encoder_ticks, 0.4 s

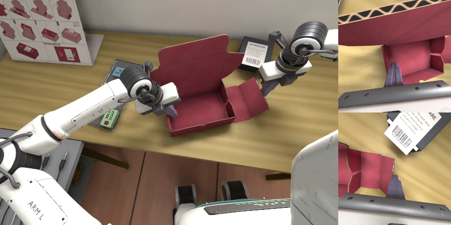R joints 107 39 -112 98 -78 78 48, 478 -194 44, 0 -1 -100, 13 -99 1, 0. L joints 95 52 -97 112 -82 70 -114, 435 143 46, 5 -30 -95, 12 -95 30, 0. Torso joints 270. Base. Camera 185 134 643, 39 4 -92, -8 -99 -8
3266,2489,777,3159,1155,2938,2593,0,3126,2635,950,3324,1117,2841,754,0,270,0,0,2048

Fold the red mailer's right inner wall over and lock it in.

3293,2444,813,3228,1119,2892,2724,0,3111,2636,942,3316,1112,2829,742,0,269,0,0,2048
